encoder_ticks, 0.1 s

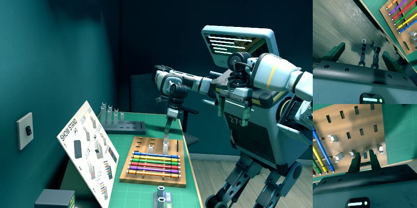R joints 134 54 -101 135 -95 90 -64, 407 -231 100, 17 -12 -98, -58 -82 0, 26. L joints 153 42 -88 114 122 -101 76, 398 169 289, 0 0 -100, 0 -100 0, 110. Torso joints 352. Base. Camera 1175 856 601, -52 -81 -27, -85 52 6
3576,2659,904,3581,967,3070,1317,26,3787,2526,1046,3350,3432,903,2912,110,352,0,0,2048

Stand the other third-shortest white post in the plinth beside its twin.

3552,2654,889,3585,930,3061,1329,26,3787,2527,1046,3350,3432,903,2912,110,352,0,0,2048
